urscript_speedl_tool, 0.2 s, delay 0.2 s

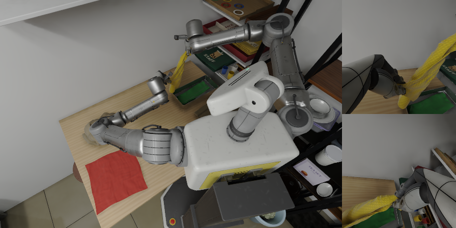R 113 675 901, 3 100 -1, 5 0 100, 0, tips 17 42 135, 25 54 136, 6 52 135, -11 51 131. L -3 812 805, 56 74 37, 56 0 -83, 0, tips 17 -41 136, 25 -54 136, 7 -54 137, -11 -51 131. Base. Camera 1087, 1 83 56, 100 -2 0

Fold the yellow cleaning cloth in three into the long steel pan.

speedl(in_tool([-0.011, 0.000, 0.003, 0.01, 0.00, -0.06]), a=5) # right
rq_move(255) # right
set_thumb([0.000, 0.000, 0.000]) # right
set_index([0.000, 0.000, 0.000]) # right
set_middle([0.000, 0.000, 0.000]) # right
set_ring([0.000, 0.000, 0.000]) # right
speedl(in_tool([0.003, 0.004, -0.008, -0.04, -0.05, 0.06]), a=5) # left
rq_move(255) # left
set_thumb([0.000, 0.000, 0.000]) # left
set_index([0.000, 0.000, 0.000]) # left
set_middle([0.000, 0.000, 0.000]) # left
set_ring([0.000, 0.000, 0.000]) # left
set_base([0.000, 0.000, 0.00])
